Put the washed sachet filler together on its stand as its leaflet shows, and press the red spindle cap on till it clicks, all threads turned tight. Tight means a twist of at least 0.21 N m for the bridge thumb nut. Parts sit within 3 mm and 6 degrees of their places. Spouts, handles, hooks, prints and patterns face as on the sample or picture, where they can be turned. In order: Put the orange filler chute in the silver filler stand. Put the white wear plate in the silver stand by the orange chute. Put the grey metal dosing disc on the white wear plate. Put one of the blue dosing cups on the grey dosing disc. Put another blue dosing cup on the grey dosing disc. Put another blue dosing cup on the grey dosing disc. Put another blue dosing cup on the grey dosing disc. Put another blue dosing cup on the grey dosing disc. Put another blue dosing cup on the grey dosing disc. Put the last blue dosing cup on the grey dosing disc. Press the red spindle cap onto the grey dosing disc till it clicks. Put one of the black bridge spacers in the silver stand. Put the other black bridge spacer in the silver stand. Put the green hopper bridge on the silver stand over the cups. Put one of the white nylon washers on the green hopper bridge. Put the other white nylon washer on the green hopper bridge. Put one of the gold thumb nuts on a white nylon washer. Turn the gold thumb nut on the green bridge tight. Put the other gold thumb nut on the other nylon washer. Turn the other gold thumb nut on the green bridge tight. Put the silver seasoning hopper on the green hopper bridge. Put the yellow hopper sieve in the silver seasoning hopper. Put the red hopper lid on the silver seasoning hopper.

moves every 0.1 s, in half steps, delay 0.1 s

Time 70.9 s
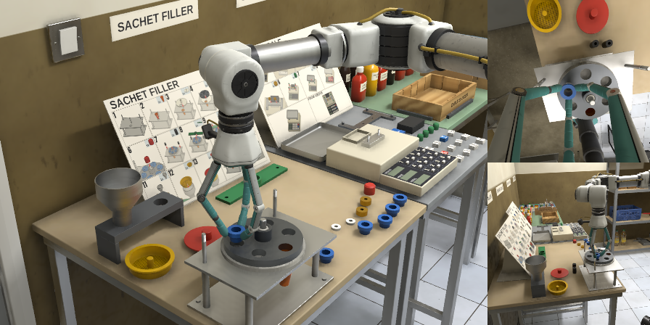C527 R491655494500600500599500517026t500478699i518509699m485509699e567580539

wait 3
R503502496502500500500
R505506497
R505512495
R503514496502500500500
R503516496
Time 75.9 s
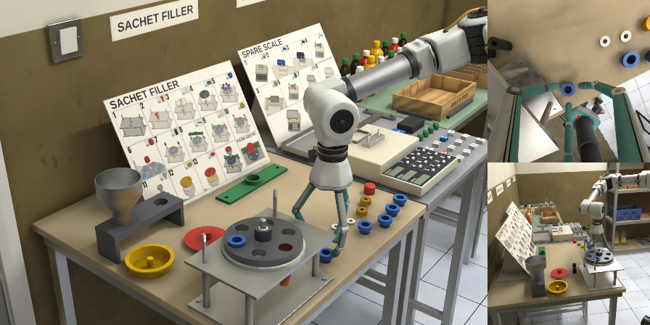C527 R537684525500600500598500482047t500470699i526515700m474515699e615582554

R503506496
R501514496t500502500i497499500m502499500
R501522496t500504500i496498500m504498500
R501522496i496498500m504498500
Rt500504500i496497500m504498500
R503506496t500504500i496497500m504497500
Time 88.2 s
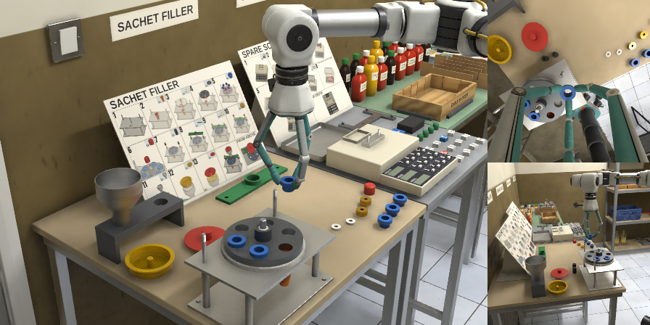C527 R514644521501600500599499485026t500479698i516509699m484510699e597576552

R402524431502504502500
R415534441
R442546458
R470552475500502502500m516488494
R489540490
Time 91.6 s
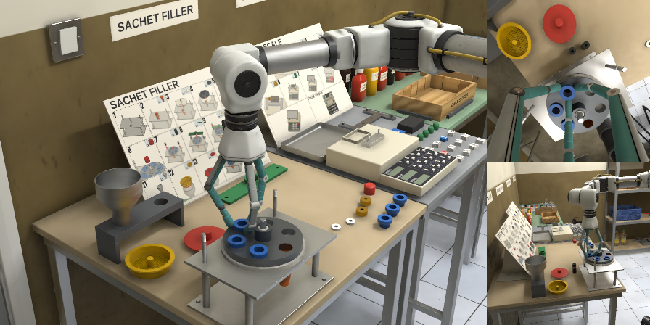C527 R494660507501600500598499482031t500476699i518510699m482510699e574582543

Rt500498500i503502500m497502500
Rt500501500
Rt500502500
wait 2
R500492498
R500472498
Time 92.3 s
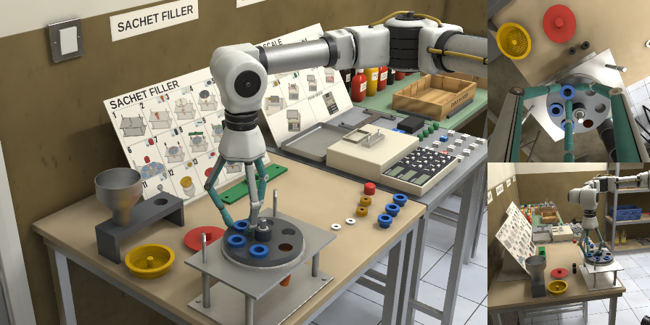C527 R494660507501600500598499482036t500475699i521512699m479512699e574582543

R502448498t500498500i503502500m497502500e502476502
R515430505500496500500t500496500i504503500m496503500
R532426515500492500500
R559446534500486500500t500497501
R583468548500480500500i501501501
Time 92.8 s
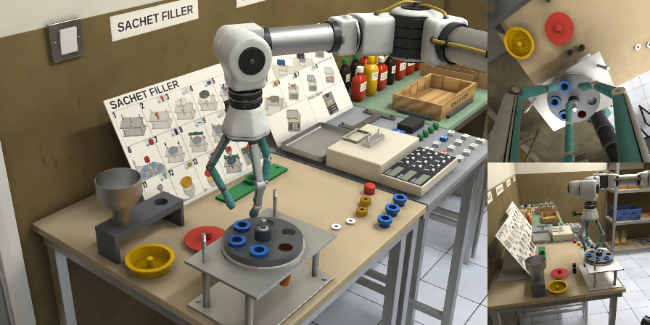C527 R496649509500600500599500485045t500471699i525514699m475515699e576578544

R600486559500476500500m499500500
R607496564500474500500
R609512565500474500500
R609526565500474500500
R609538565500474500500
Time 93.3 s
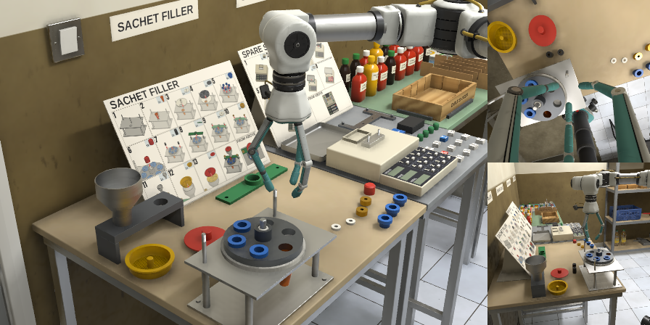C527 R517648522500600500600500502047t500470700i526515700m474515699e598576552

R609544565500474500500
R607548562500474498500
R605550562500474498500
R605550562500474498500
R607550564500474500500
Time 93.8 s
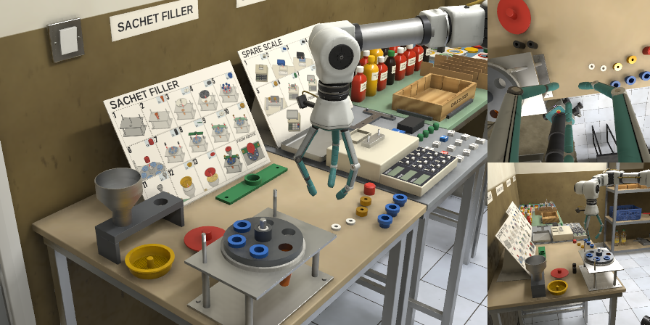C527 R540658536500600500598500521047t500470700i526515700m474515699e623576555

R607548564500474500500e610488486
R607550562500474500500e605490481
R605550562500474500500e593490477
R603550562502476500500e587486474
R596556557502478500500e569486477
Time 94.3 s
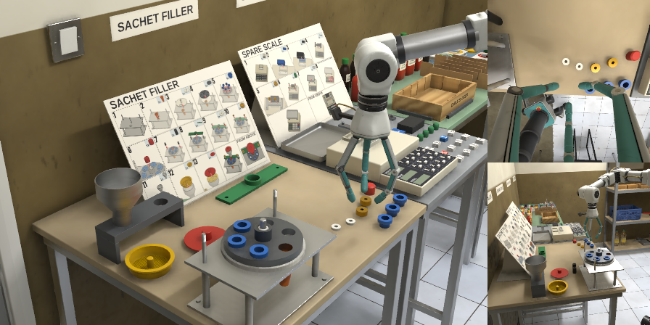C527 R562669550500600500592500540047t500470700i526515700m474515699e646574551

R583562548500482500500e550490482
R554564531500486500500e524496492
R528562515
R510542502
R502520498
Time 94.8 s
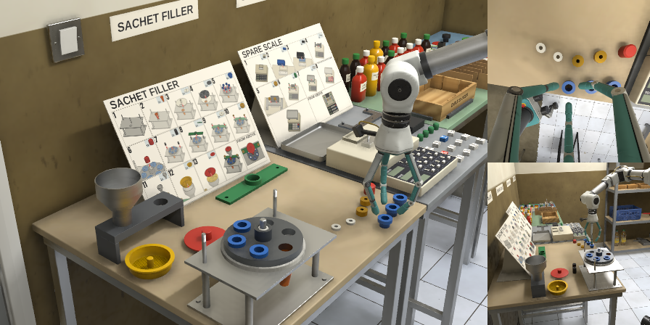C527 R575683559500600500587500550047t500470700i526515700m474515699e656572548

hold
hold
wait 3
R498496498
hold
hold
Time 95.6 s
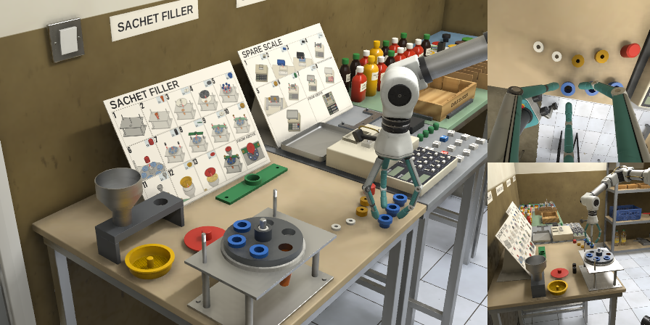C527 R575684559500600500587500550047t500470700i526515700m474515699e655572549

hold
hold
R501506496
R501516496t500503500i497498500m502499501
R501522496t500505500i495497500m504498501
R500522498t500505500i495497500m504498500
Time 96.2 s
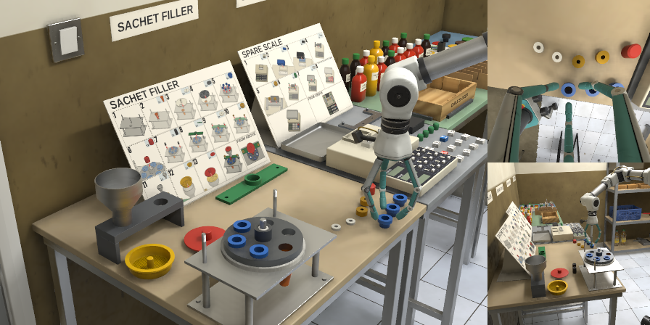C527 R575685559500600500587500550046t500471700i525515700m474515699e654572549

R501516496t500505500i495497500m505497500
Rt500505500i495497500m505497500
R500500498t500505500i495497500m505497500
Rt500505500i495497500m505497500
Rt500504499i494496498m506497498
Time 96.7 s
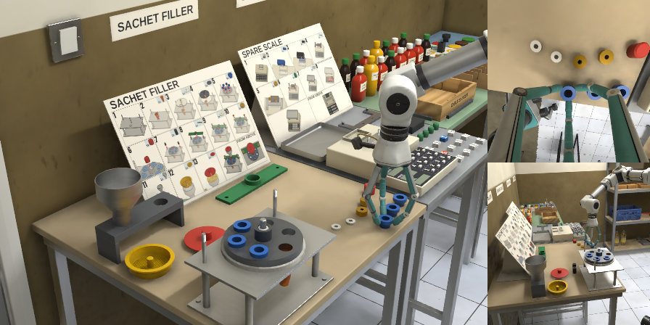C527 R575689559500600500587500550030t500479700i518511700m481511700e652572550

Rt500510497i487492495m513492495
Rt500515495i480488492m519488492
Rt500516494i481488492m519488492
R501482496
R501456496t500515495m518488493
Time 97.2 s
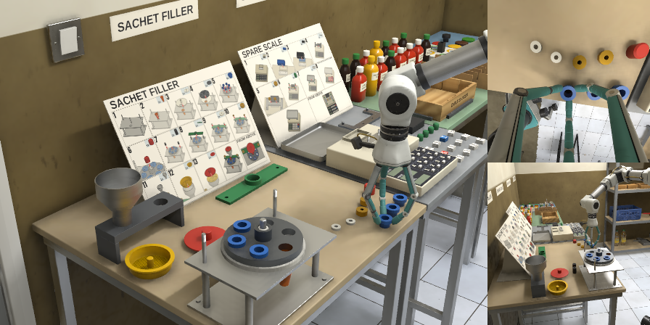C527 R575689559500600500587500550026t500480699i516510700m483511699e652572550

R499426494
R494404489e528496488
R477404470500498500500
R453422443500496500500
R430442419500494500500
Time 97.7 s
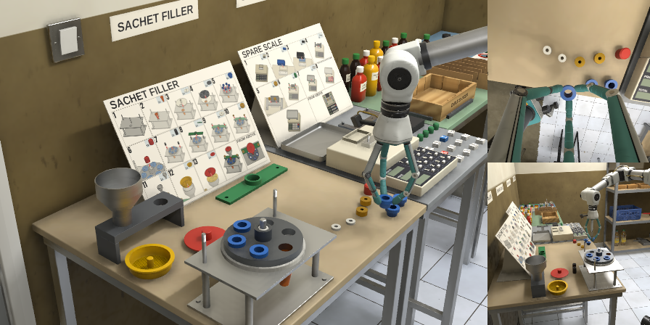C527 R573673556500600500587500550026t500480699i516510700m483511699e657571548

R415456403500494498500
R410460398500492498500
R408460395500492500500
R408460395500492500500
R408460393498492500500
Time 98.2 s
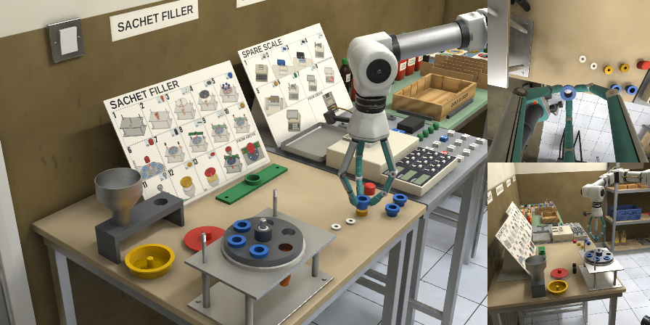C527 R555664536500600500584500555026t500480699i516510700m483511699e642574552

R408462393498492500500
R408462393m517487493e377512506
R408460393500494502500e373506497
R408460395500492502500e368500488
R408460395500492500500
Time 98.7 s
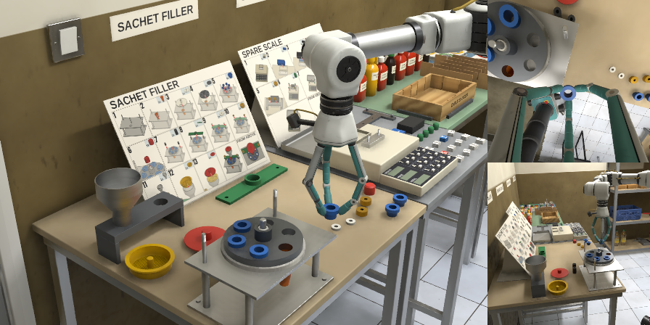C527 R534656514500600500581500559026t500480699i516510700m483510699e615578555

R410462396500492500500
R415468401500492502500
R426478411
R444498432500496502500
R467526456
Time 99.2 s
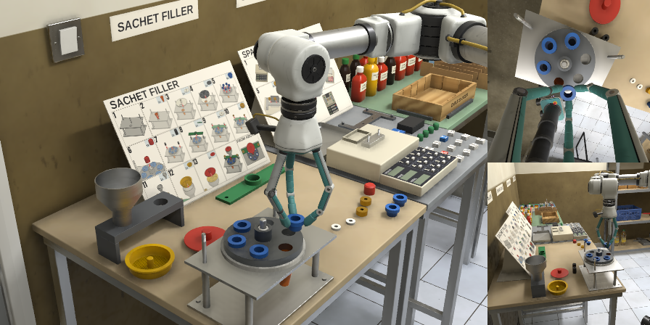C527 R516650494500600500578500563026t500480699i516510699m483510699e587578549

R485536479t500514496i482487492
R497528491
hold
hold
hold
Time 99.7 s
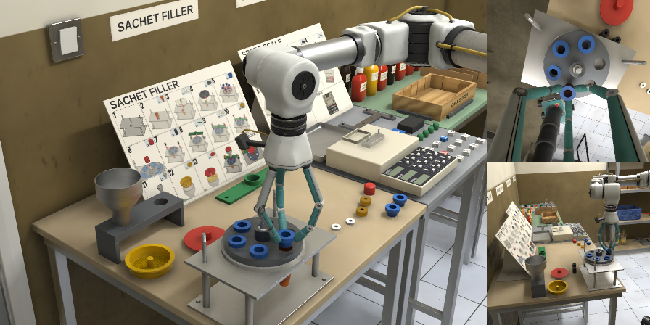C527 R513655490500600500577500564026t500479699i516509699m483510699e581580546

hold
hold
hold
R502498498i483487493
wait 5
R502500498
R504506501
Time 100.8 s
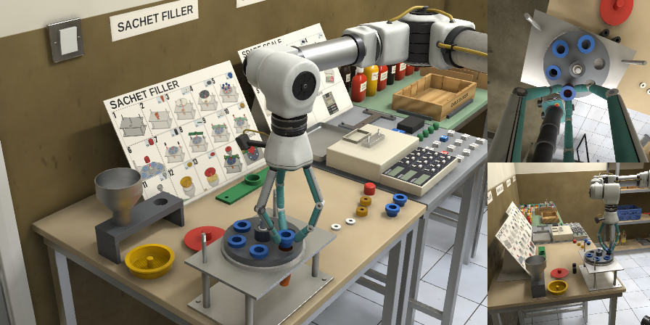C527 R513655490500600500577500564026t500479699i516509699m483510699e581580546

R504512501
R502516500
R500518498
R500518498
hold
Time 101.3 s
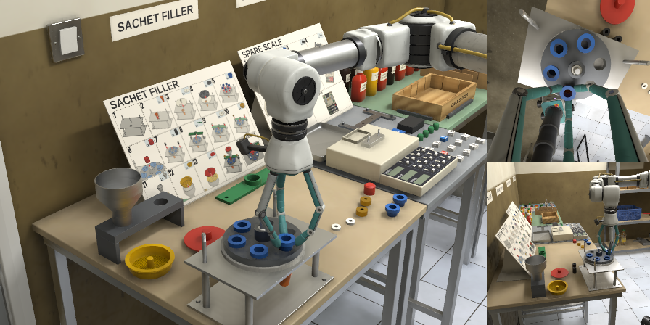C527 R513658491500600500577500564026t500479699i516509699m483510699e582581546

Ri484487493m517487493
hold
hold
Rt500508498i491494497m509493497
Rt500501500i499500500m500501500
Rt500499500i501501500m499501500
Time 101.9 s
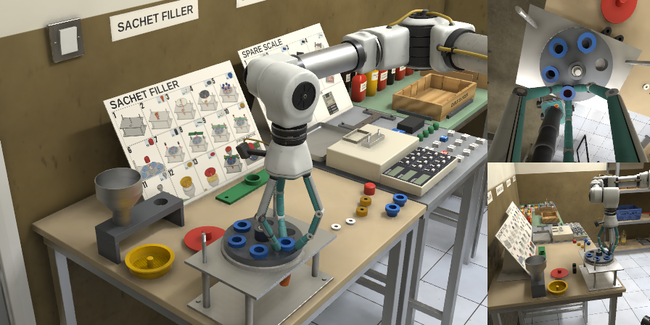C527 R513660491500600500577500564027t500479699i516509699m482509699e582582546

Rt500499500i501501500m499501500
Rt500498500i502501500m499501500
Rt500498500i502501500m498501500
Rt500495500i507504500m495503500
Rt500497500i508504500m494503500
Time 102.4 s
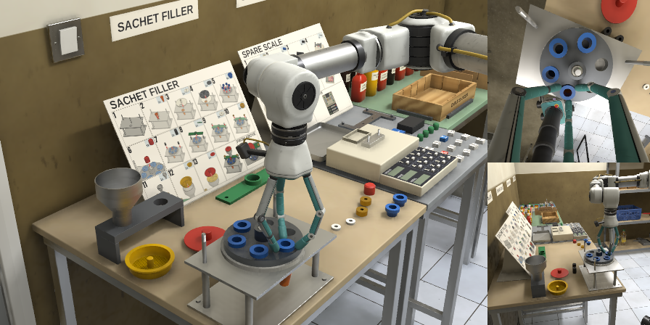C527 R513660491500600500577500564033t500475700i519511699m480511699e582582546

Ri507504500m495503500
Rm499501500
Rm501500500
hold
R502484498
R504462501i500500501
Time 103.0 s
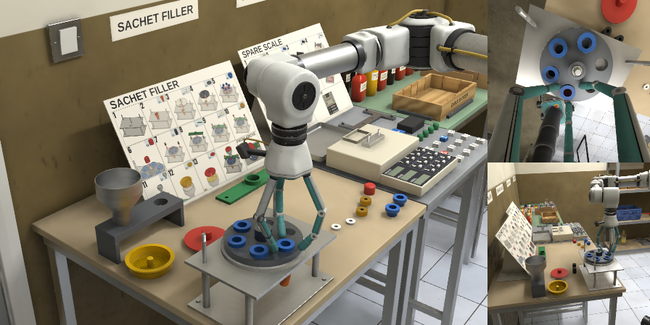C527 R513660491500600500577500564044t500473700i526515699m476514699e582582546

R514450512t500498500m498501500
R530456529i499500500
R550478553t500498500
R569502574
R582518591
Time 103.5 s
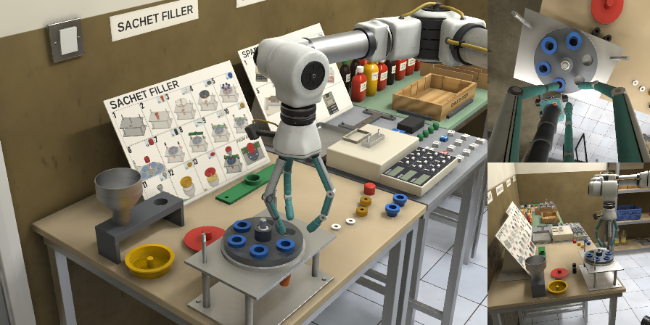C527 R518653497500600500577501564047t500470700i526515700m474515699e588580549

R587526596
R589528598
R587528598
R589528598
R589528598
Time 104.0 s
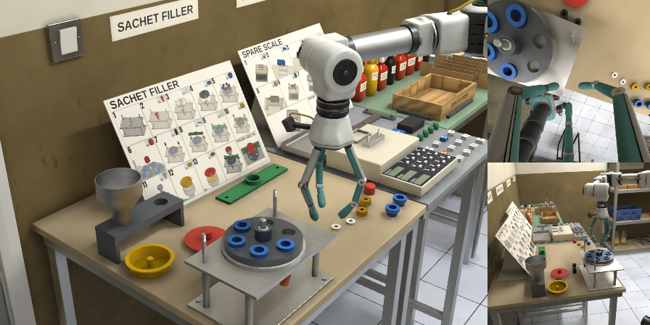C527 R536659518499600500577501564047t500470700i526515700m474515699e614578555

R589530596
R587530596
R587530598e604484485
R587530598e596490482
R587530598e589488476
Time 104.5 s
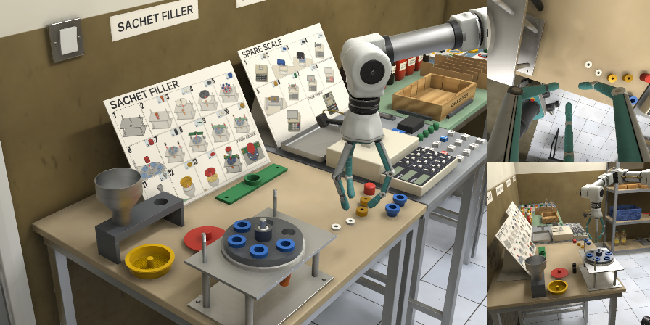C527 R555666539500600499577501564047t500470700i526515700m474515699e639574553

R587530598e579486477
R589530598e567484477
R589528598e559486477
R584532591502500498500e546490481
R574540581e535494486
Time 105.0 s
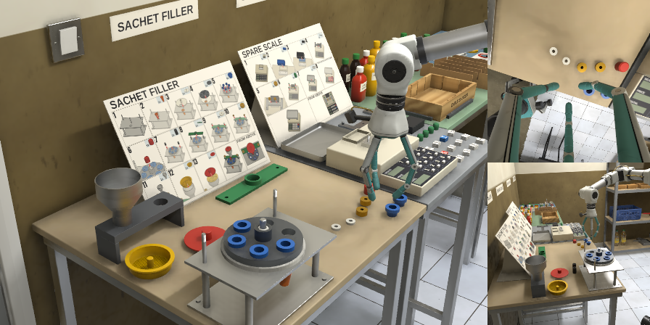C527 R573673561500600499577501564047t500470700i526515700m474515699e655571548

R555548558
R533558534
R514550512
R504532503
hold
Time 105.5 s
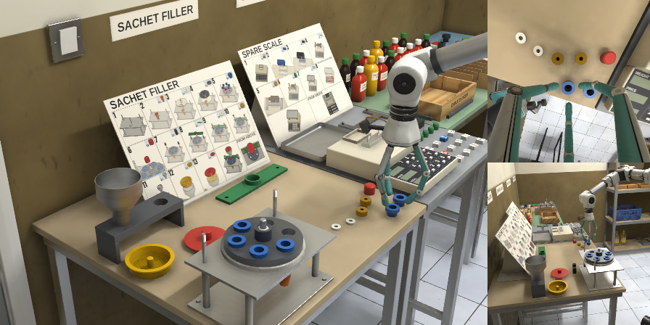C527 R582683571500600500577500564047t500470700i526515700m474515699e659571547

hold
hold
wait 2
R499496496
hold
hold
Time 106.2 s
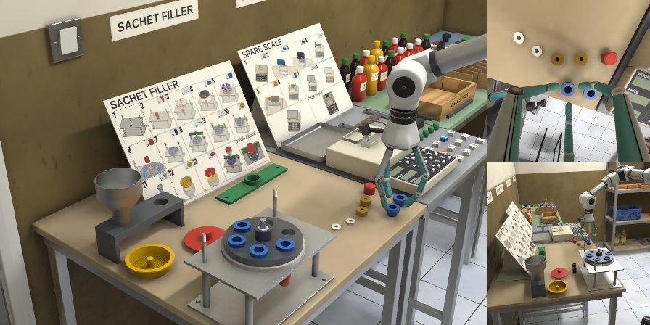C527 R582684571500600500577500564047t500470700i526515700m474515699e658571547

hold
hold
R501506496
R501514496t500503500i498498500m502499500
R501522496t500505500i496497500m504497500
R501522496t500505500i496497500
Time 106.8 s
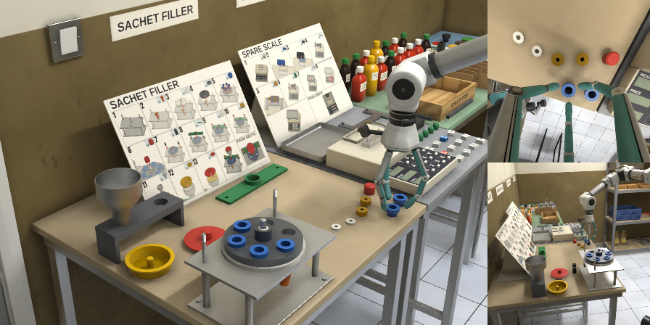C527 R582686571500600500577500564044t500472700i525514700m475515699e657571547

R501514496t500505500i496498500m504498500
R501506496t500505500i495498500m504498500
Rt500505500i496498500m504498500
Rt500505500i496497500m504498500
Rt500502499i498499499m502499499
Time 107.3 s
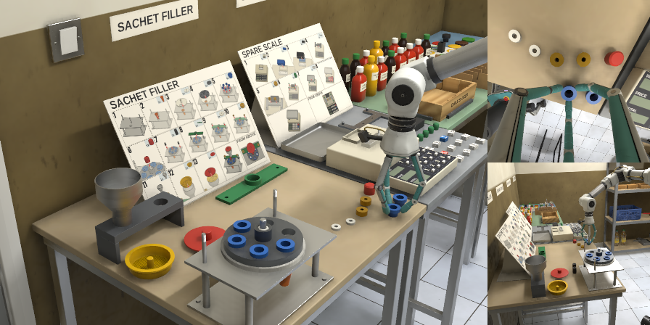C527 R582689571500600500577499564030t500480700i519511700m480511700e656571548

Rt500506498i491495497m509495497
Rt500512496i484491494m516490494
Rt500515495i480489493m519488493
R500484498i481489493m519489493
R500460498m520489493
